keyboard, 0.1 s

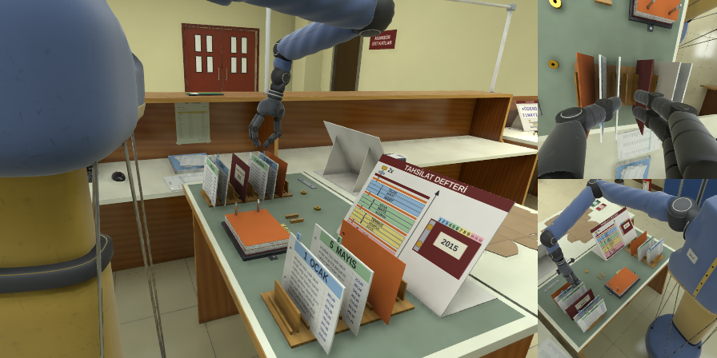R -19 301 1314, -25 96 -10, -89 -27 -38, 19, tips 0 -21 177, 15 20 178, -15 20 178. Base. Camera 1333, 1 33 94, 100 -3 0

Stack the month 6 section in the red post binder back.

> a7 f3 w23 i1 l2
